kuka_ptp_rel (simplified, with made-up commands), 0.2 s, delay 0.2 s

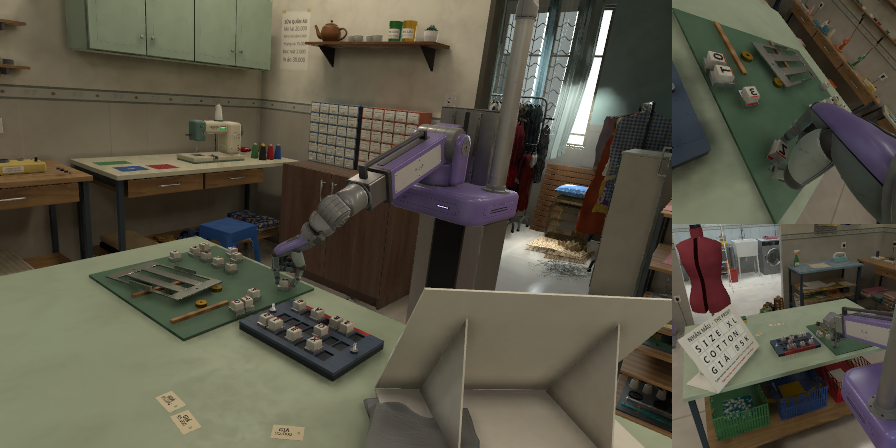R joints -6 73 55 -38 -59 76, 637 -28 33, 0 0 -100, 58 -81 0, 11, tips 15 26 122, 15 67 123, 6 37 87, -9 31 79, -18 32 70. Torso joints 668. Base. Camera 1357 857 518, -68 -68 -27, -72 69 8

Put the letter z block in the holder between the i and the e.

PTP_REL {A1 0.04, A2 0.46, A3 -0.8, A4 0.17, A5 -0.34, A6 -0.36}
GRIP(0.0)
SET_thumb({thumb_x 0.1, thumb_y 3.7, thumb_z -0.8})
SET_index({index_x 0.0, index_y -4.8, index_z -0.9})
SET_middle({middle_x 1.0, middle_y -2.1, middle_z -4.1})
SET_ring({ring_x 1.1, ring_y -0.8, ring_z -3.4})
SET_little({little_x 0.3, little_y -1.5, little_z -4.4})
